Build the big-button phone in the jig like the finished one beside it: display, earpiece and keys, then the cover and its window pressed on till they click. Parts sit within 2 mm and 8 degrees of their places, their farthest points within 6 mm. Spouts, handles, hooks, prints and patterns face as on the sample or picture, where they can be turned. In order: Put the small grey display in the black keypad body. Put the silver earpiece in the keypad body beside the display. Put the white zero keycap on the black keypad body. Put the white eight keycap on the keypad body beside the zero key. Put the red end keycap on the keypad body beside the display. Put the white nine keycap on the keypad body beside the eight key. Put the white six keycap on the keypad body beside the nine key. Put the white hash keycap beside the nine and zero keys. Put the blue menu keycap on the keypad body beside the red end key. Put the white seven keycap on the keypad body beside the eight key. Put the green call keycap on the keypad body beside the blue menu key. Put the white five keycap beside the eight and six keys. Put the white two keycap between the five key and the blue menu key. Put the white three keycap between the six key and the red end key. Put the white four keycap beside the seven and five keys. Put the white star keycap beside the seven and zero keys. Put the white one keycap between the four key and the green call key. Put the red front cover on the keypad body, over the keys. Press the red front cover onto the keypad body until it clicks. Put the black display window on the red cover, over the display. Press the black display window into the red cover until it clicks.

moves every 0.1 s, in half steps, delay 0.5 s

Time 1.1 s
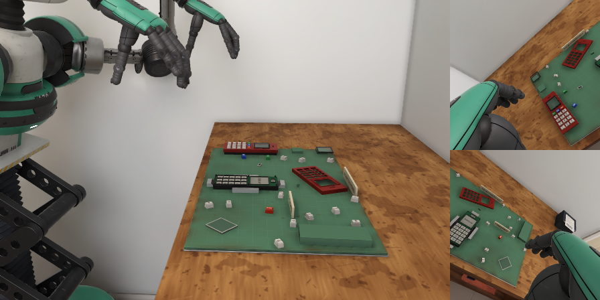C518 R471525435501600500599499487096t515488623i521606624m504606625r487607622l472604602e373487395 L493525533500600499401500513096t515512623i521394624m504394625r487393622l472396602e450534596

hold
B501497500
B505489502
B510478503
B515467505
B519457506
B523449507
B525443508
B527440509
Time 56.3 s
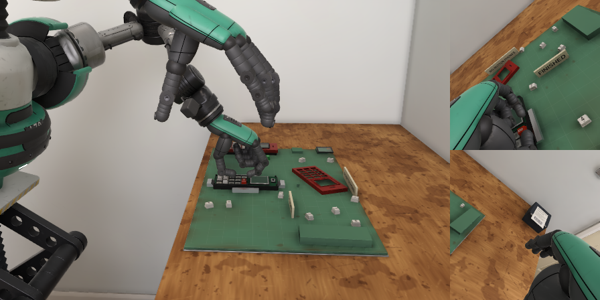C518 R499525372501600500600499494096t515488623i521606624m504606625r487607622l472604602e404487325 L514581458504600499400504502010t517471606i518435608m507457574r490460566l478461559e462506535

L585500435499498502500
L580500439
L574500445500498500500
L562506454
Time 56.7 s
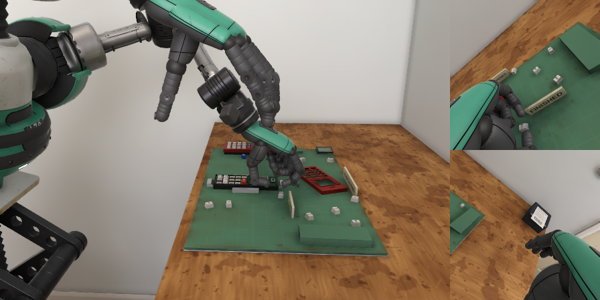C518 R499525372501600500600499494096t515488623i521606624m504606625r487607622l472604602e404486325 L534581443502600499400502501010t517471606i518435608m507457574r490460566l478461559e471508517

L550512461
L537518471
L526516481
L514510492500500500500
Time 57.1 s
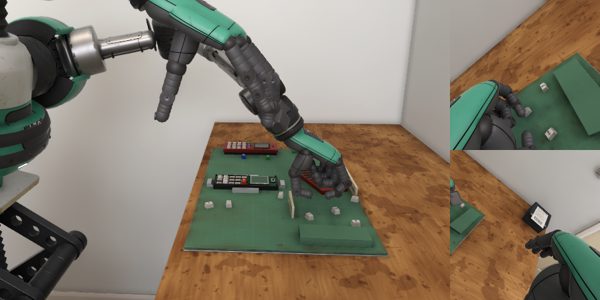C518 R499526372501600500600499494096t515488623i521606624m504606625r487607622l472604602e404486325 L549581432500600499400500500010t517471606i518435608m507457574r490460566l478461559e475515498

L506504499
hold
hold
L500504500499500497500
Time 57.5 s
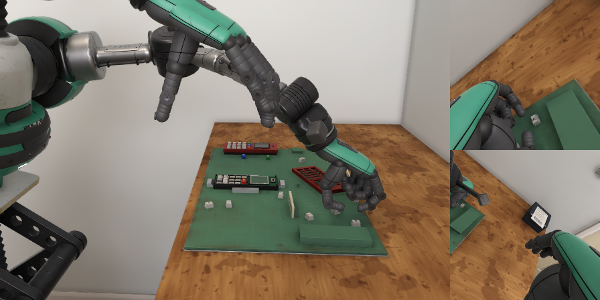C518 R499526371501600500600499494096t515488623i521606624m504606625r487607622l472604602e404486325 L559584424500600499400500499010t517471606i518435608m507457574r490460566l478461559e475522486

L500510500e500496500
L499514502
L498510499
L500508500
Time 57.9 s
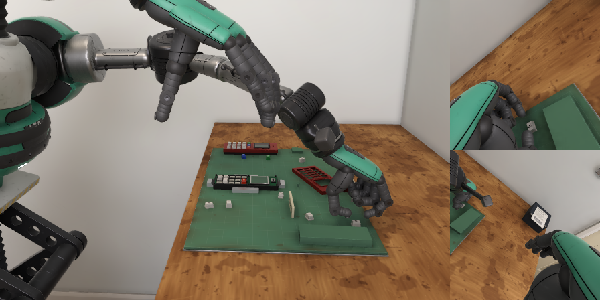C518 R499525372501600500600499494096t515488623i521606624m504606625r487607622l472604602e404486325 L559585424500600499400500499010t517471606i518435608m507457574r490460566l478461559e475523484

L500504500t500497500i500503500
Lt500495500i500505500
Li500505500
Li501505500
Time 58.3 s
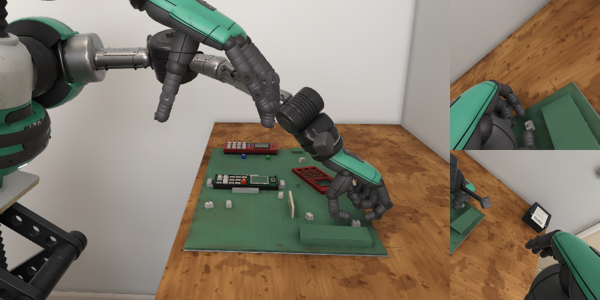C518 R499526372501600500600499494096t515488623i521606624m504606625r487607622l472604602e404486325 L559587424501600499400501499010t517471606i518435608m507457574r490460566l478461559e475523484

Li501505500
Lt500499500i501505500
Lt500502500i500501499
Lt500499499i500502498m500500498r500500499l501500499
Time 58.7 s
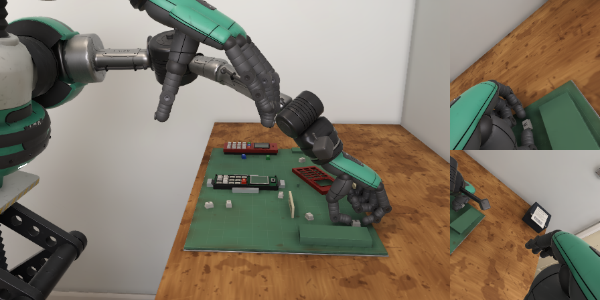C518 R499525372501600500600499494096t515488623i521606624m504606625r487607622l472604602e404486325 L559588424501600499400501499004t517467606i518439608m507457574r490460566l478461559e475523484

Lt500498498m500500497r500500497l501500497
L500492500t500496499i500503499m500500497
L497480501m500500497r500500497l501500497
L491468506501506498500m500500497r500500497
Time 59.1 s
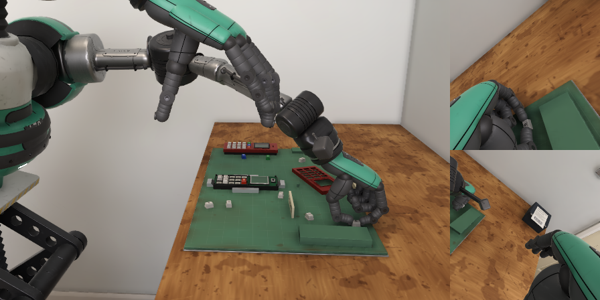C518 R499525372501600500600499494096t515488623i521606624m504606625r487607622l472604602e404486325 L559587424501600499400501499002t517467607i519443609m507457574r490460566l478461559e475523484

L482462514501514498500m500500497l500499498
L470466526500526500500m500500497r500499498
L460474534501536503500
L447486543501546503500e493478602
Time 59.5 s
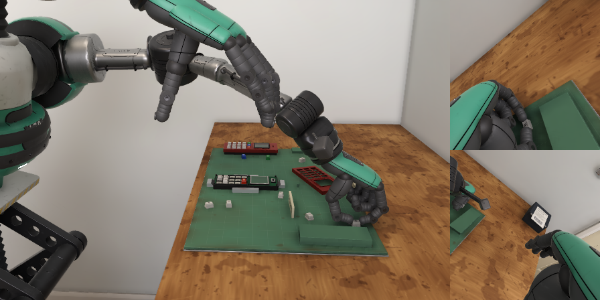C518 R499526371501600500600499494096t515488623i521606624m504606625r487607622l472604602e404486325 L559586424501600499400501499002t517467607i518443608m507457571r490460563l479461556e475522485

L436496550501554503500e485484611
L426500558500562500500e475492619
L422498560500568500500e466500615
L418500564499574502500
